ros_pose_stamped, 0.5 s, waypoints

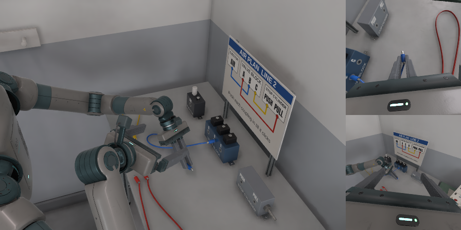R 505 -216 480, 71 54 -45, 57 -82 -9, 128. L 688 18 78, 23 -55 -81, -92 -39 1, 15. Base. Camera 299 -847 1118, 27 72 -64, 94 -34 1
right_pose: {position: {x: 0.5053, y: -0.2157, z: 0.4802}, orientation: {x: -0.821, y: -0.231, z: -0.485, w: 0.194}}
right_gripper: {position: 0.1280}
left_pose: {position: {x: 0.6880, y: 0.0178, z: 0.0779}, orientation: {x: 0.793, y: -0.524, z: 0.258, w: 0.175}}
left_gripper: {position: 0.0145}
base: {forward: 0.0000, left: 0.0000, turn_left: 0.000}

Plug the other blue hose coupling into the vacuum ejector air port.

right_pose: {position: {x: 0.5054, y: -0.2153, z: 0.4802}, orientation: {x: -0.821, y: -0.232, z: -0.485, w: 0.193}}
left_pose: {position: {x: 0.7313, y: 0.1601, z: 0.1772}, orientation: {x: 0.917, y: -0.246, z: 0.298, w: 0.102}}
left_gripper: {position: 0.0005}
